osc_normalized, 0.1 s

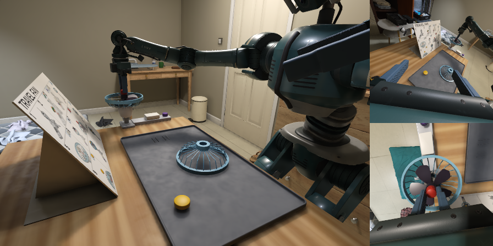R 572 -463 171, 0 0 -100, -21 98 0, 26. L 412 286 348, 51 -74 -44, -79 -60 9, 110. Base. Camera 632 473 362, -33 -87 -36, -94 35 2

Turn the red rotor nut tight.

[0.000, 0.000, 0.000, 0.001, 0.000, 0.316, 0.35, 0.000, 0.000, 0.000, 0.000, 0.000, 0.000, -1.00, 0.000, 0.000, 0.000]
